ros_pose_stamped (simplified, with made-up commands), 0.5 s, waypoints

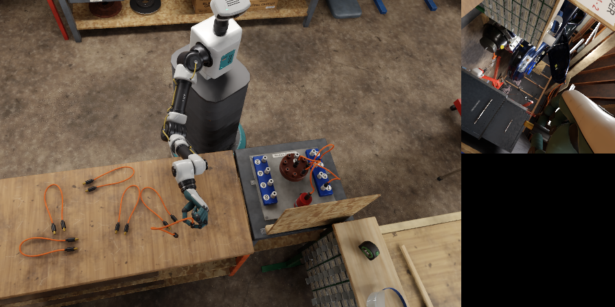R 646 -643 1137, 54 -83 -14, 84 54 0, 2, tips 18 35 105, 18 59 108, 6 45 63, -10 43 56, -22 42 51. Base. Camera 902 -834 2387, -29 36 -89, 64 76 10
pose: {position: {x: 0.6456, y: -0.6431, z: 1.1371}, orientation: {x: 0.360, y: 0.664, z: -0.314, w: 0.575}}
gripper: {position: 0.0021}
thumb: {thumb_x: 0.0181, thumb_y: 0.0352, thumb_z: 0.1054}
index: {index_x: 0.0181, index_y: 0.0595, index_z: 0.1079}
middle: {middle_x: 0.0062, middle_y: 0.0451, middle_z: 0.0629}
ring: {ring_x: -0.0099, ring_y: 0.0428, ring_z: 0.0559}
little: {little_x: -0.0217, little_y: 0.0417, little_z: 0.0511}
base: {forward: 0.0000, left: 0.0000, turn_left: 0.000}

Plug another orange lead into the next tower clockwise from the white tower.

pose: {position: {x: 0.6452, y: -0.6428, z: 1.1547}, orientation: {x: 0.361, y: 0.665, z: -0.313, w: 0.574}}
gripper: {position: 0.0000}
thumb: {thumb_x: 0.0224, thumb_y: 0.0618, thumb_z: 0.0849}
index: {index_x: 0.0265, index_y: 0.0284, index_z: 0.0809}
middle: {middle_x: 0.0062, middle_y: 0.0444, middle_z: 0.0629}
ring: {ring_x: -0.0100, ring_y: 0.0431, ring_z: 0.0558}
little: {little_x: -0.0210, little_y: 0.0408, little_z: 0.0518}
base: {forward: -0.0006, left: -0.0001, turn_left: -0.001}
